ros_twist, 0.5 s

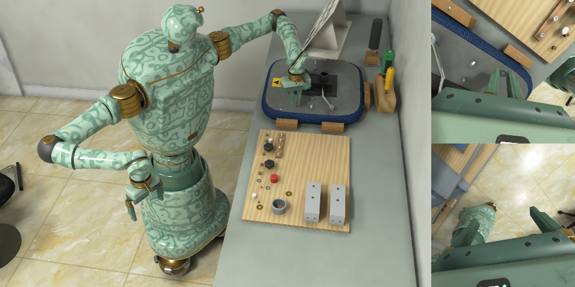R 358 -407 110, -1 0 -100, 0 -100 0, 110. L 391 379 111, 1 -1 -100, -61 -79 0, 17. Base. Camera 1353 -1008 1367, -55 52 -66, 72 69 -6

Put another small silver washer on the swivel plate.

right_twist: {linear: {x: 0.000, y: 0.000, z: 0.000}, angular: {x: 0.00, y: 0.00, z: 0.00}}
right_gripper: {position: 0.110}
left_twist: {linear: {x: -0.154, y: 0.192, z: 0.000}, angular: {x: 0.00, y: 0.00, z: 0.00}}
left_gripper: {position: 0.016}
cmd_vel: {linear: {x: 0.000, y: 0.000}, angular: {z: 0.000}}
